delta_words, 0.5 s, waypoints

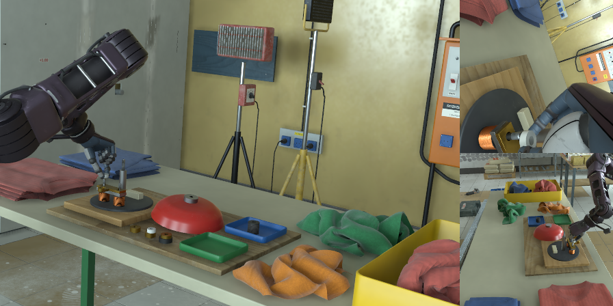R -293 392 1532, 37 92 -11, 35 -3 94, 7, tips 13 26 104, 13 51 105, 6 38 53, -9 35 47, -18 35 43. Base. Camera 505, 2 20 98, 100 -7 0

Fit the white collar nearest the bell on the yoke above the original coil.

R left 2 down 2 away 5 tipaway 0 close 7t502515495i502487495m500500500r500500500l500500500 B500500500
